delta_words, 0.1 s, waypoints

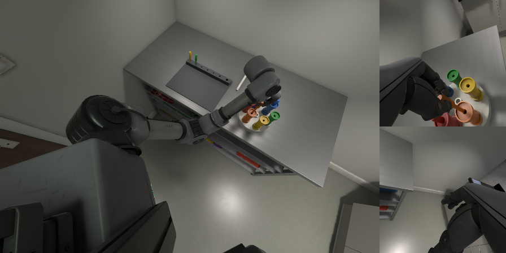R 444 388 -297, 0 100 0, 93 0 36, 96, tips 15 -12 123, 26 105 124, 5 106 125, -16 106 122, -40 102 103. L 335 527 319, 2 100 1, -100 2 -3, 7, tips 15 -36 124, 21 -56 125, 5 -59 125, -12 -42 56, -28 -40 51. Base. Head 69 69. Camera 1613, 0 93 36, 100 0 0

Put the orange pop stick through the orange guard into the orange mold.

R down 1 L down 10 near 1 tipaway 0 close 7t501484495i499507497m500509496r500500500l500500501 B500499500 E497500
